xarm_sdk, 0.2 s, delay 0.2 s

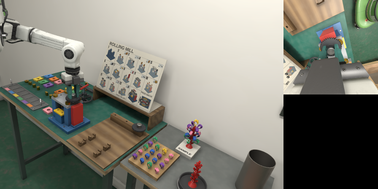R 675 54 185, 0 -1 -100, -100 6 0, 26. Base. Camera 180 -851 741, 66 59 -46, 71 -70 12
arm.set_servo_cartesian([674.5, 54.5, 184.7, 180.0, -0.4, -93.4])
arm.set_gripper_position(234)
base.move(0.0, 0.0, 0.0)

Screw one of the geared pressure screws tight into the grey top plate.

arm.set_servo_cartesian([673.5, 55.6, 184.3, 179.7, 0.1, -146.2])
arm.set_gripper_position(0)
